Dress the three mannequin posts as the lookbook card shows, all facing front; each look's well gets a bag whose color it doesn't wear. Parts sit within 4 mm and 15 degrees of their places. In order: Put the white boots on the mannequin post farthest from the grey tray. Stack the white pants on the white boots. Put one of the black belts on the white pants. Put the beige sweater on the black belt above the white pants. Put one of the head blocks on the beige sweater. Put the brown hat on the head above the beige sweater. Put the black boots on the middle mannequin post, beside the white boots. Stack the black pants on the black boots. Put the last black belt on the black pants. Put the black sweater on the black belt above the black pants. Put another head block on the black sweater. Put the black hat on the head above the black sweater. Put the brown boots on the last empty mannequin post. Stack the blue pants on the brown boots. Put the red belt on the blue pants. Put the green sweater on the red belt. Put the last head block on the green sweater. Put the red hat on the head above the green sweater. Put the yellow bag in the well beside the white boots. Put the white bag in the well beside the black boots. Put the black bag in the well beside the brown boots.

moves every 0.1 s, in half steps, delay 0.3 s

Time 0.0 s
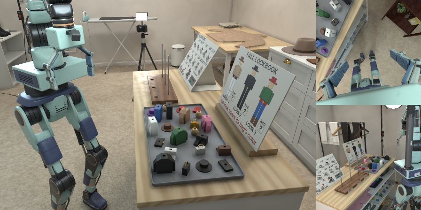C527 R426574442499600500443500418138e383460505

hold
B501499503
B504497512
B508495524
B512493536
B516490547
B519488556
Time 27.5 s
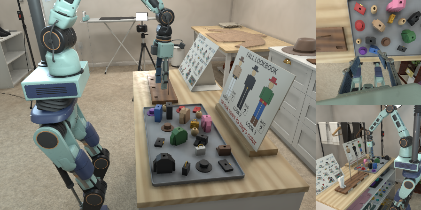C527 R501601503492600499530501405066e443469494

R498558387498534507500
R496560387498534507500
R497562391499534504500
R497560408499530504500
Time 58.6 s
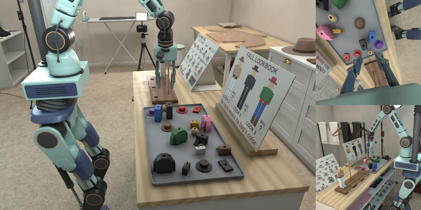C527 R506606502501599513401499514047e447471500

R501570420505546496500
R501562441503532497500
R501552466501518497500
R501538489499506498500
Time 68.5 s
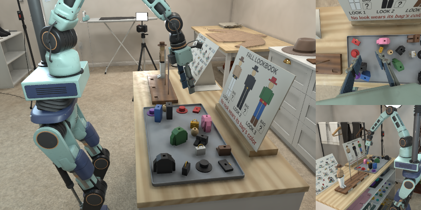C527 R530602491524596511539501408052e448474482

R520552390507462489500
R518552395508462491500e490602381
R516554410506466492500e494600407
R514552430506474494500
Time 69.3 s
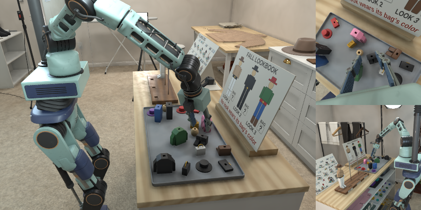C527 R538624450524591534580502440052e449509436

hold
hold
R500510500
R500524500
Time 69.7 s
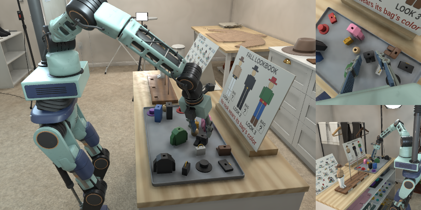C527 R538627448524591535582501442052e450515433

R500536500
R500540500
R500534500
R500522500500500500482
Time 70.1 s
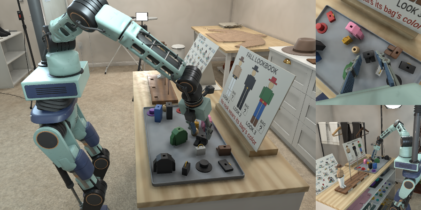C527 R538632448524591535582501442052e451517432

R501512502
hold
hold
hold
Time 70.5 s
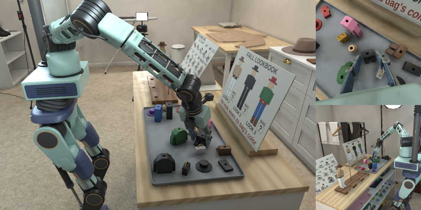C527 R538637448524591535582501442044e452521432

R500500500
R500496500
R500484500
R500466500
R497448505
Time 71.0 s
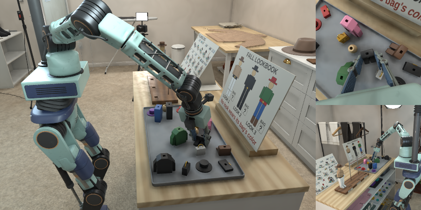C527 R538637448524591535582501442043e452521432

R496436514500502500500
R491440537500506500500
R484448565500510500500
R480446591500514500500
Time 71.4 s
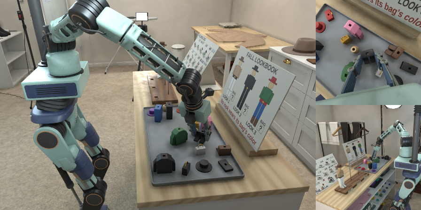C527 R538630448524591535582501442043e450516433

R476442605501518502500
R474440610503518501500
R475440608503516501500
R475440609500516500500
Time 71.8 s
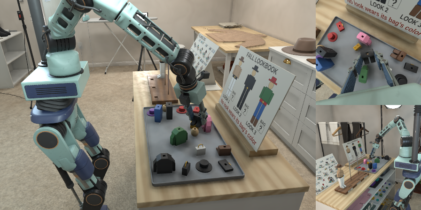C527 R535618461527591532577500436044e447501439

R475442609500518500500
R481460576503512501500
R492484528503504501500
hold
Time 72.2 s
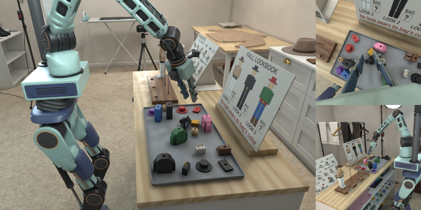C527 R530605484531591528568500426034e443482456

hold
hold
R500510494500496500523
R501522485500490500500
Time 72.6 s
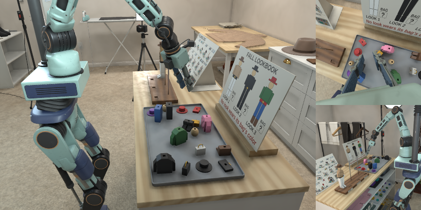C527 R527600494533591527563500422034e441476464

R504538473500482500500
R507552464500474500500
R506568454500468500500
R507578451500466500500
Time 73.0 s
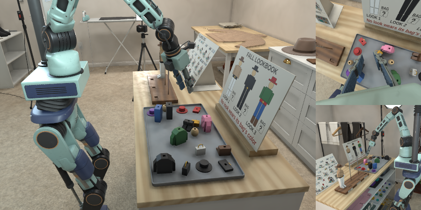C527 R528603492531591529567500426049e443481458

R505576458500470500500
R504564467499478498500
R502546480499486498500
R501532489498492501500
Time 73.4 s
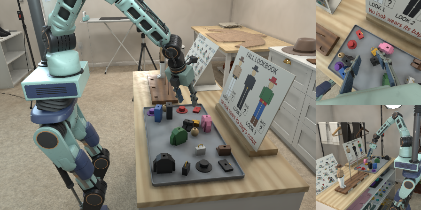C527 R529618483523591536583501444057e449497444

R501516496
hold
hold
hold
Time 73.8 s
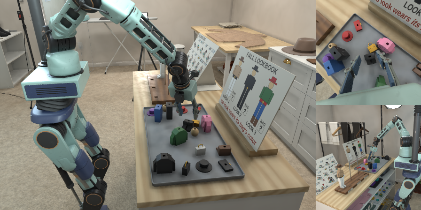C527 R529627479519591538588501452057e452504441

hold
R500512500
R500524500502500499500
R500534500
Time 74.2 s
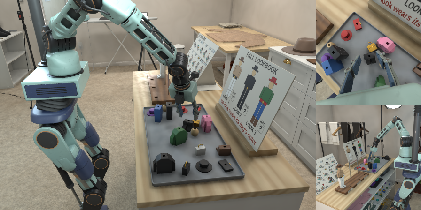C527 R529627479520591537588501452057e452504441

R500538500
R500532500
R500522500499500498477
R499512498
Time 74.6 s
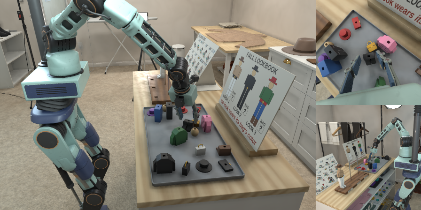C527 R529633479520590538588501452057e454509440

hold
hold
hold
hold
